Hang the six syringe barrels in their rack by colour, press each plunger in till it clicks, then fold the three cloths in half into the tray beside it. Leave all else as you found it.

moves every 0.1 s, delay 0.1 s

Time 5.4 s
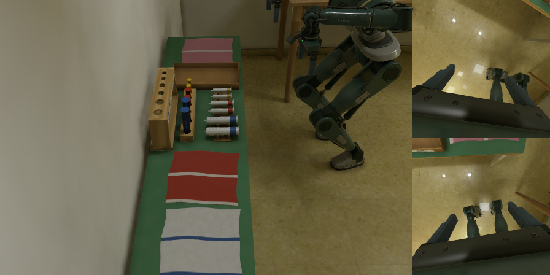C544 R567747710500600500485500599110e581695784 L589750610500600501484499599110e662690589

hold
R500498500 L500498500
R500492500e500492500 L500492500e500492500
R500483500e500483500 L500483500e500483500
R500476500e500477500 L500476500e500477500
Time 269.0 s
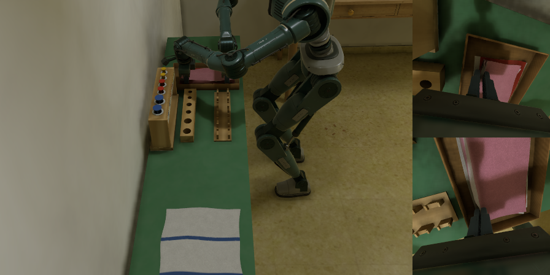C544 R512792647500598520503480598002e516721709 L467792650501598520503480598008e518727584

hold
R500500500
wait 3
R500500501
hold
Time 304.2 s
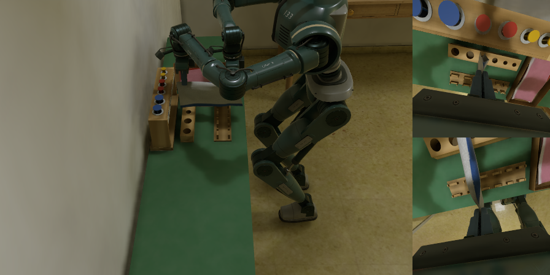C544 R515753591500600500504500600003e510702665 L470751593500600500503500600002e513707533

B500468500
B500469500
B500470500
B500472500
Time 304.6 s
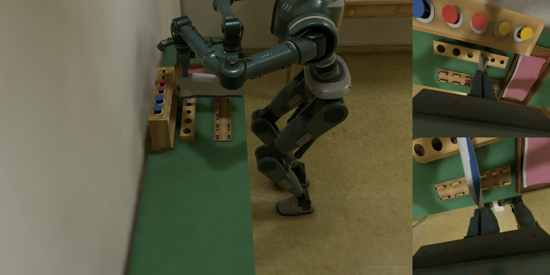C544 R515753604500600500504500600003e511702678 L471751606500600500503500600002e513707546

B501473500
B501474500
B500476500
B500478500
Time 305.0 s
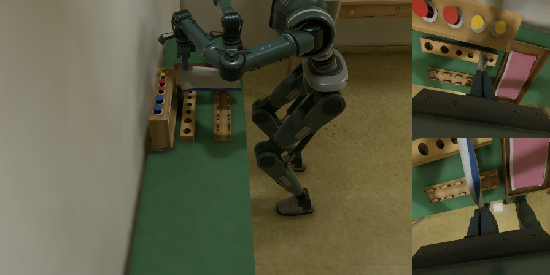C544 R515753614500600500504500600003e511702687 L471751616500600500503500600002e513707554

B500480500
B500482500
B500483500
B500485500
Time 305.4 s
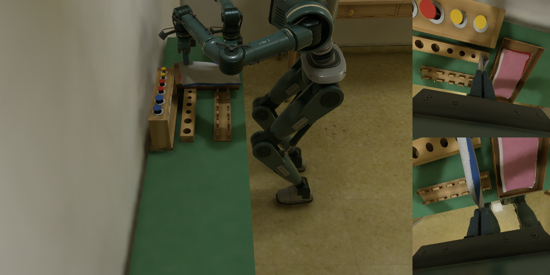C544 R515753622500600500504500600003e511702696 L471751624500600500503500600002e514707563

B500487500
B500489500
B500491500
B500493500
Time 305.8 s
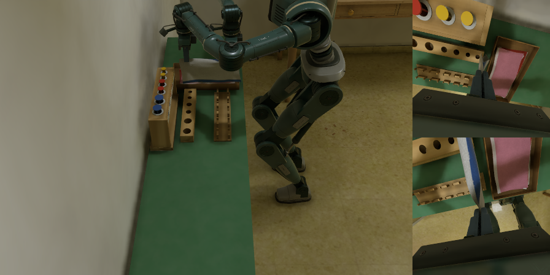C544 R516753627500600500504500600003e511702701 L471751630500600500503500600002e514707569

B500495500
hold
hold
hold
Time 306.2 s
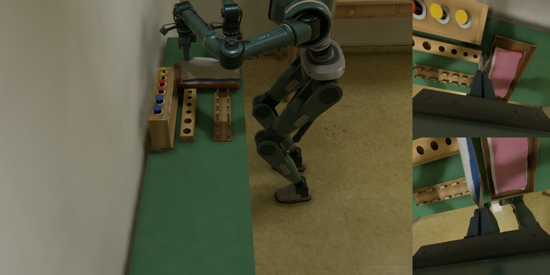C544 R516753629500600500504500600003e511702704 L471751631500600500503500600002e514707571

hold
hold
hold
hold
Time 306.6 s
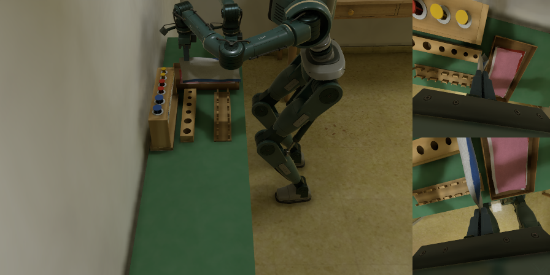C544 R516753629500600500504500600003e511702703 L471751631500600500503500600002e514707571

hold
hold
hold
hold
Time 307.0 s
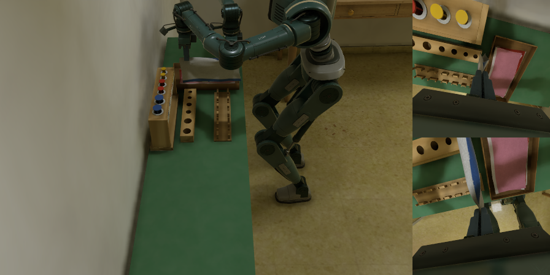C544 R516753629500600500504500600003e511702704 L471751631500600500503500600002e514707571

hold
hold
hold
hold
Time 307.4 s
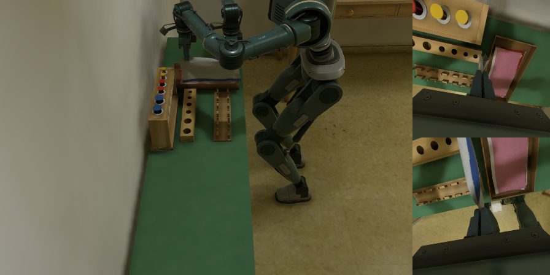C544 R516753629500600500504500600003e511702704 L471751631500600500503500600002e514707571

R500501502 L500501502
R499503503 L499503504
R499505506 L499505506
R498506508 L498507508
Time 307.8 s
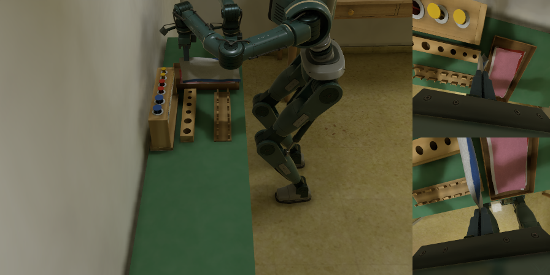C544 R515754630500600500504500600003e511703705 L471752633500600500503500600002e513707572

R497508510 L497509510
R496509511 L496510512
R495510512 L496510512
R496510512 L496510513
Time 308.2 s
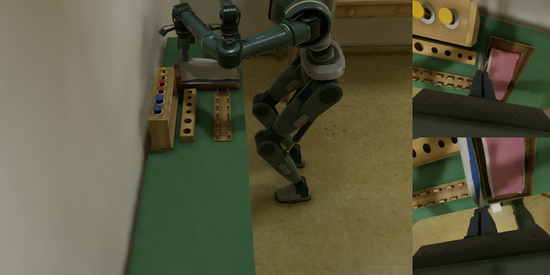C544 R514758635500600500504500600003e511705709 L469756637500600500503500600002e512709577

R496510512 L495510512
R496509512 L496510513
R496509512499500500500 L497510512
R497509512498500500500 L497511512498500501500
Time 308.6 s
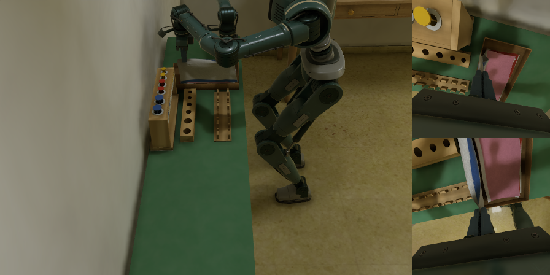C544 R512762640500600500504500600003e510707715 L467760643500600500503500600002e510711582

R499510512498500500500 L498510512497500501500
R500510512497500500500 L500510513497500500500
R501510511496500500500 L501510512497500500500
R501509512496500500500 L501510512496500501500
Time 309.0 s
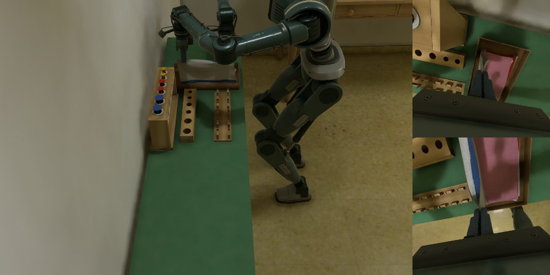C544 R511766645500600495503505600003e511710722 L467765648500600496503504600002e509713588

R501509512496500500500 L501510512496500501500
R501509512496501500500 L501509512496500500500
R501509511495501501500 L501510512495500500500
R501509511495500501500 L501510512495500501500
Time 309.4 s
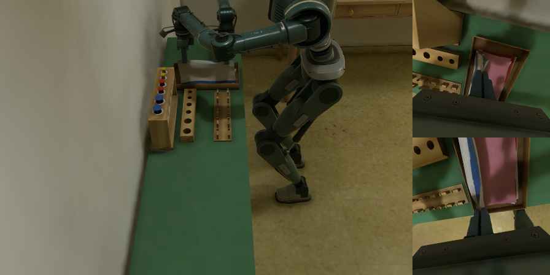C544 R512770650499599489504511599003e512713731 L467769653500599489503511599002e508714596

R501509511495500500500 L501509512495500501500
R501509511495500500500 L500509512495500501500
R500510512495500500500 L501510512495500500500
R501510512495500500500 L501510512495500500500
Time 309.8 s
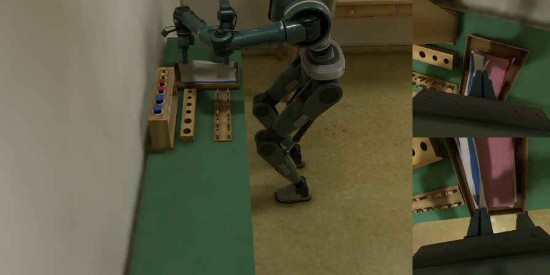C544 R512773654499599483504517598003e514716737 L467773657499598483503517598002e508714603

R501509511495500500500 L501510512495501501500
R501509511495500500500 L501510512496501501500
R500509511495500500500 L501510512496500501500
R500510511495500501500 L500510512496500500500
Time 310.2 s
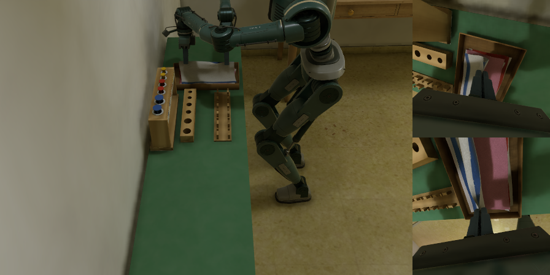C544 R512778659499597475504525597003e519720748 L468778663499597475504525597002e509716614

R501511511496500501500 L500510512496500500500
R501511511496500500500 L501511511496500501500
R501510510496500500500 L501512511496500501500
R501510510496500500500 L501512511496500501500
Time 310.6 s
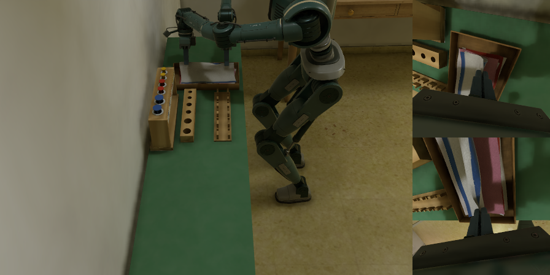C544 R512782664499595469504531595003e523723755 L468782668499595469503531595002e511718624

R501511510497500500500 L500511511497500500500
R500511509498500500500 L500510510498500500500
R500509507 L501509508
R500508507499501500500 L501508506499500501500
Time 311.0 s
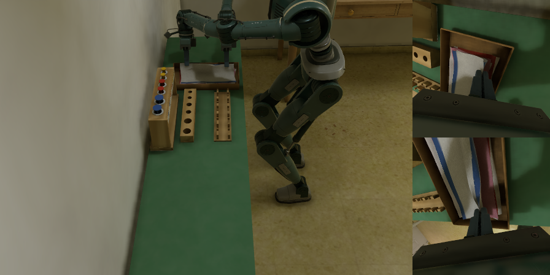C544 R512786667499594466503534594003e526724759 L468786671499594466503534594002e514719632

R500505505 L500506504
R500504503 L500504504
R500502501
hold
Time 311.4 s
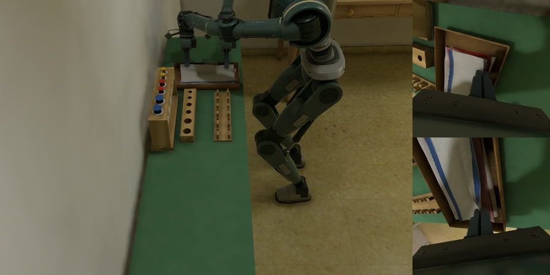C544 R512789669499594466504534594003e528725761 L468789673498594466503534594002e517720637

hold
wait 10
R500500500500500500516 L500500500500500499517
hold
hold
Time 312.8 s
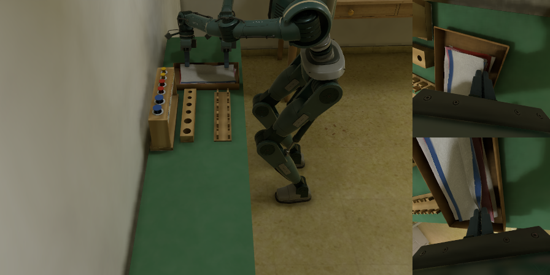C544 R512789669499594466504534594013e528725761 L468789673499594466503534594007e517720637

hold
hold
hold
R500497502 L500497501
R500493503 L500494503
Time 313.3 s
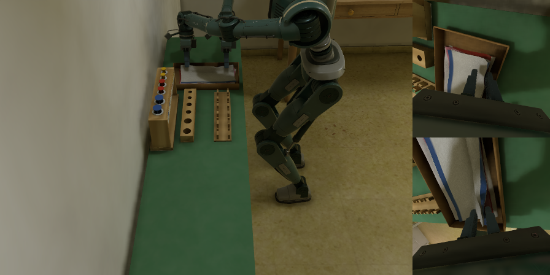C544 R512789669499594466504534594019e528725761 L468789673499594466503534594019e517720637

R501488504 L500488505
R501485505501499500500 L501484505501500500500
R502480506504499500500 L502480505504500500500e490488485
R504478505508500500503 L504478503507500500503
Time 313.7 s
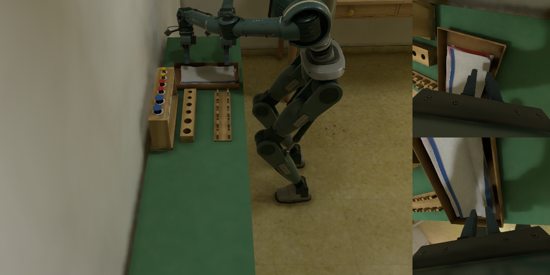C544 R513783671499594467503533594019e528721763 L468783676499594467504533594019e515717635

R506477502511500499500 L506477500510500500500
R507478499512500499510 L507478498512500499510
R508478497512500499500 L508479496513500499500
R509479496512500499508 L509479495512500499508
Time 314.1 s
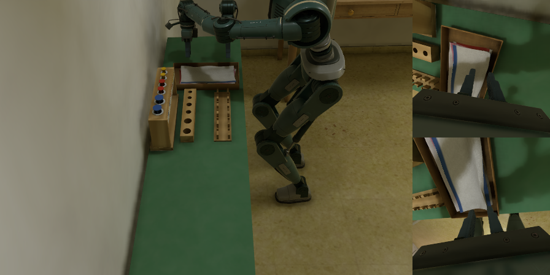C544 R515773672499598482504518598029e521714756 L471773676499598482504518598030e509714619

R510479496512499499500 L509479494511500499500
R510479495511499499506 L509479493510500499506
R508481495508500499500 L508481493508500499500
R507484495504500500503 L507484494
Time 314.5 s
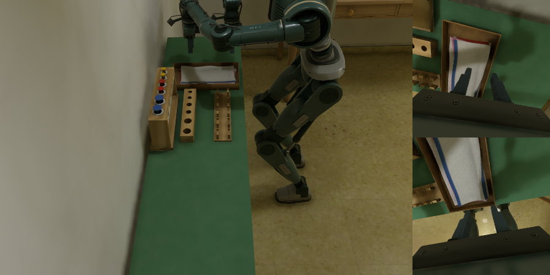C544 R519765670500600496503504600043e516709748 L474765673499600496504504600044e508713608

R505488496 L505488496501500499500
R503492498 L504492497
R502496499 Le499494498
L501499500500500500503
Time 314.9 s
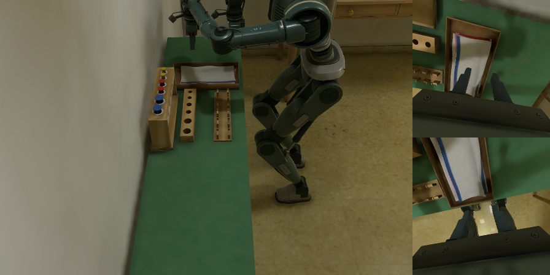C544 R521760669499600500504500600046e515706744 L477760671499600500504500600044e507712604

hold
L500500500
hold
hold
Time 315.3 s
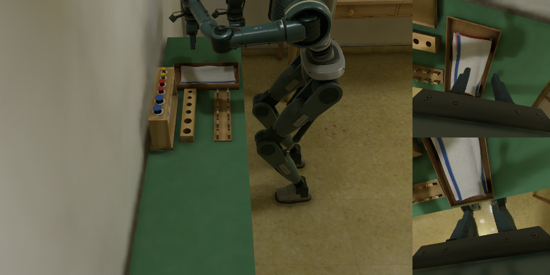C544 R521759669500600500503500600046e515705744 L477760671499600500504500600047e507711603

hold
hold
hold
hold
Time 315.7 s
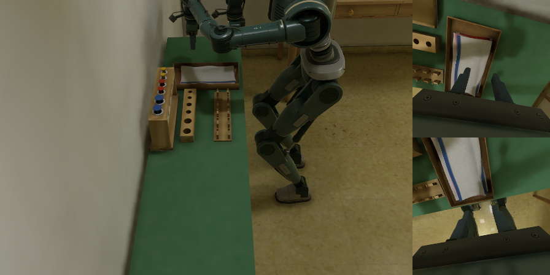C544 R521759669500600500503500600046e515705744 L477760671499600500504500600047e507711603

hold
hold
hold
hold
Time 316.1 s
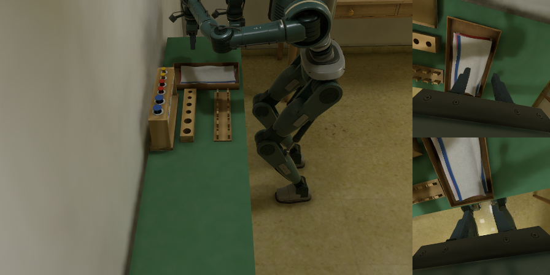C544 R521759669500600500503500600046e515705744 L477760671499600500504500600047e507711603

done
